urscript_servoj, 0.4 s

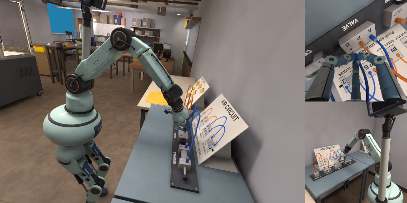R joints 19 34 94 42 28 -75, 607 -133 105, 44 15 -88, 82 33 47, 9, tips 0 -12 144, 12 6 145, -12 6 145. Torso joints 291. Base. Camera 351 -835 572, 7 91 -41, 99 -3 10
servoj([0.3248, 0.6010, 1.6492, 0.7410, 0.4880, -1.3050])
rq_move(238)
set_thumb([0.000, -0.012, 0.144])
set_index([0.012, 0.006, 0.145])
set_middle([-0.012, 0.006, 0.145])
set_torso([0.291])
set_base([0.000, 0.000, 0.0000])

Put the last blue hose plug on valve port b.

servoj([0.3392, 0.6195, 1.6617, 0.9167, 0.4721, -1.4736])
rq_move(255)
set_thumb([0.000, -0.009, 0.143])
set_index([-0.003, 0.002, 0.138])
set_middle([0.004, 0.002, 0.136])
set_base([0.000, 0.000, 0.0001])
